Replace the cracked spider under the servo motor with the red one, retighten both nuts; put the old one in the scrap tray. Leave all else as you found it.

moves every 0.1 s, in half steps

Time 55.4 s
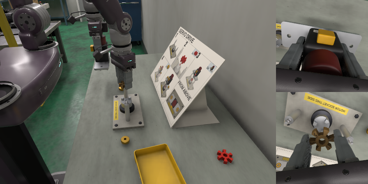C533 R484588400500600500442500581044e448478372 L456568438500600500491500600062e412456434

hold
hold
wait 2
R498498496
hold
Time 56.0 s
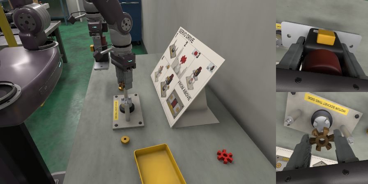C533 R484588400500600500442500581044e448478372 L456568438500600500491500600062e412456434

hold
hold
R506496470500504500500
R517494438500508500500
R529490406500514500500
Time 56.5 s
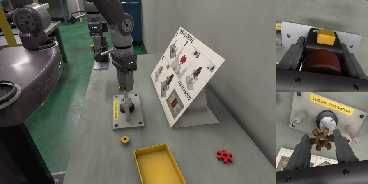C533 R486588394500600500444500583044e449477369 L456568438500600500491500600062e412456434

R536490383500516500500
R540492373498518500500
R542494369498518498500
R540500371498518498500
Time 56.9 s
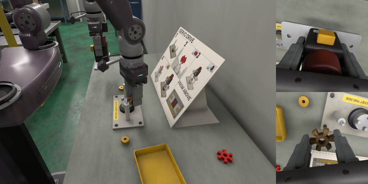C533 R495586369500600501455499589044e453474355 L456568438500600500491500600062e412456434

R540510371498518498500
R540526373498518500500
R538542377498520500500
R536554383496518498500
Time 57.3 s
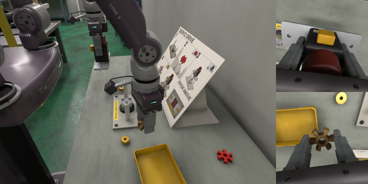C533 R502590346499600501465498594044e461479341 L456568438500600500491500600062e412456434

R534560393496516498500
R523556424498512498500
R511548454498508498500
R504528480
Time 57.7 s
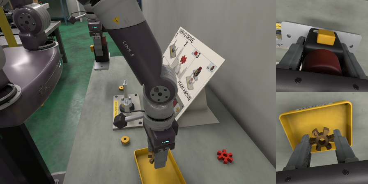C533 R508604326500600501476499597044e468489331 L456568438500600500491500600062e412456434

hold
hold
hold
hold
hold
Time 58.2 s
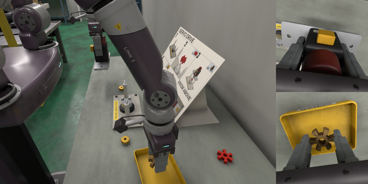C533 R509605326500600500476500597044e469490331 L456568438500600500491500600062e412456434

R500498500
hold
hold
hold
R498518500
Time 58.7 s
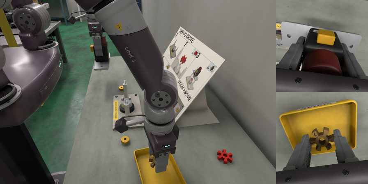C533 R509605326500600500476500597044e469490331 L456568438500600500491500600062e412456434

R500538500
R500552500
R500552500
R498542500
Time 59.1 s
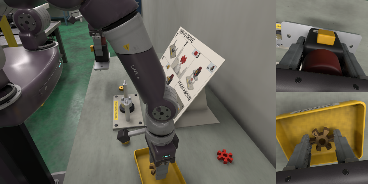C533 R509614326499600500476500597044e473498331 L456568438500600500491500600062e412456434

R498526500
R498512500
R496506500500500500514
R496506500500500500512
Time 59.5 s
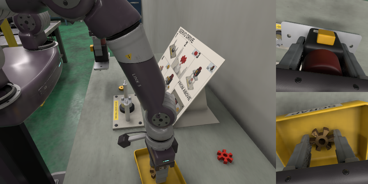C533 R509618326500600500476500597044e474501331 L456568438500600500491500600062e412456434

hold
hold
hold
hold
R498472498
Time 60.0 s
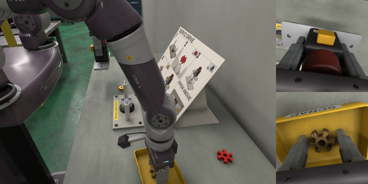C533 R509619326500600500476500597056e474501331 L456568438500600500491500600062e412456434

R504444500500502498500
R536428509502512494500
R572430521502522488500
R604448528502530484500
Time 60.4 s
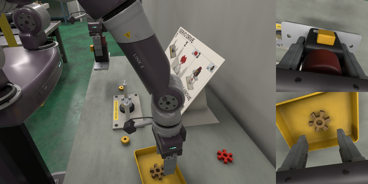C533 R515608327503600500482500598056e472494332 L456568438500600500491500600062e412456434

R622470532500534480505
R628486532500536480500
R630492532500538478497
R626500532498538476500
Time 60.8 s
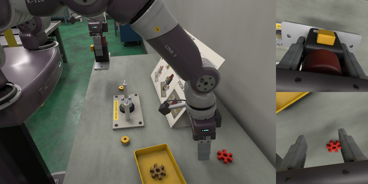C533 R544602334517598497511501599058e479502338 L456568438500600500491500600062e412456434

R616506530498536476500
R574524519498524482500
R532540506500512490500
R506532498500504494500
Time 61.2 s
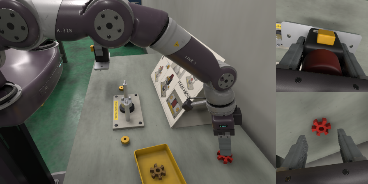C533 R560606339526596492528501596058e484517342 L456568438500600500491500600062e412456434

hold
hold
hold
R506516496
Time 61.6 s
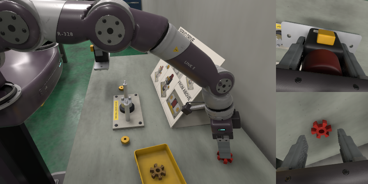C533 R560609338528596491529500596058e484518342 L456568438500600500491500600062e412456434

R514534492
R510544494
R504538496
R500522498
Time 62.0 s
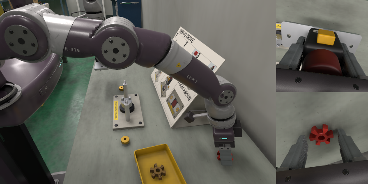C533 R563617337528596491529500596058e486528341 L456568438500600500491500600062e412456434

R498506500
hold
hold
hold
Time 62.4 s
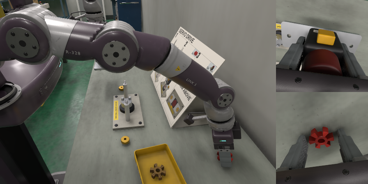C533 R563618338528596491529500596058e486529342 L456568438500600500491500600062e412456434

R498498498500500500460
R498498498500500500460
R496498498500500500460
R496496500500500500490
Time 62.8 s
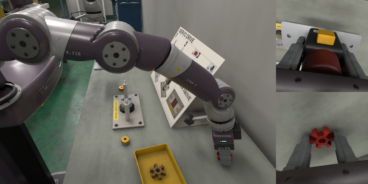C533 R563618337528596491529500596044e486529341 L456568438500600500491500600062e412456434

R496484500500500500490
R498462500500500500490
R498448498
R498444498
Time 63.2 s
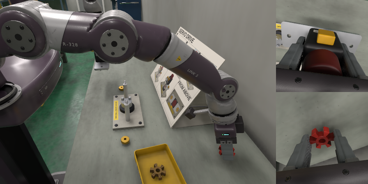C533 R563611337528596491529500596044e485524341 L456568438500600500491500600062e412456434

R496458500
R496478500
hold
hold
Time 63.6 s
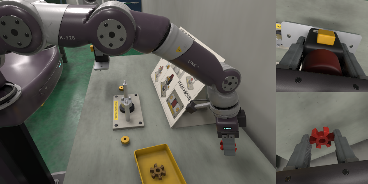C533 R563607337528596491529500596044e485520341 L456568438500600500491500600062e412456434

R482482510500490498500
R462462525500478498500
R443440541500464500500
R429428553500454502500
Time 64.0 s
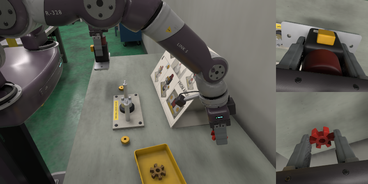C533 R555598344530595496511500599044e481507343 L456568438500600500491500600062e412456434

R423422559502456502500
R419422561502464504500
R415430563500472504500
R411440565500478502500
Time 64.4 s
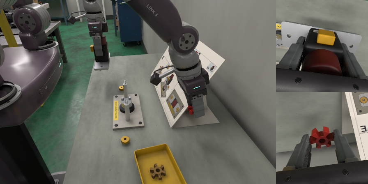C533 R539583357530595504486501599044e469487347 L456568438500600500491500600062e412456434

R407456569500480502500
R403470573500478504500
R401490573500476504500
R399504574502474502500
